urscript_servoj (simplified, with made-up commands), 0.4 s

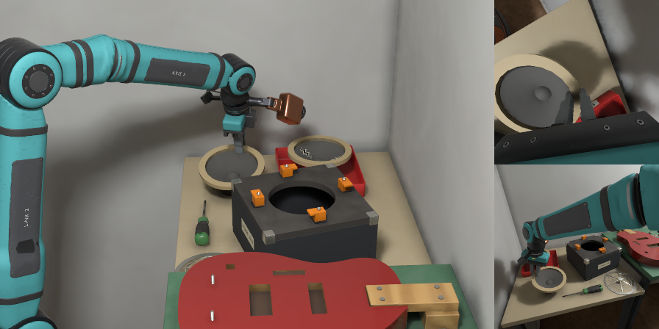R joints -5 6 105 9 59 52, 735 87 857, 17 15 -97, 76 61 23, 13. Base. Camera -357 -1456 1814, 52 72 -47, 81 -59 -2
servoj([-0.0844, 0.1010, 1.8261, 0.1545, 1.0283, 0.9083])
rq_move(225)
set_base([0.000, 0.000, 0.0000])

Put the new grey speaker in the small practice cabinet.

servoj([0.0356, -0.0507, 1.9998, 0.5445, 0.7916, 0.5428])
rq_move(255)
set_base([0.000, 0.000, 0.0001])
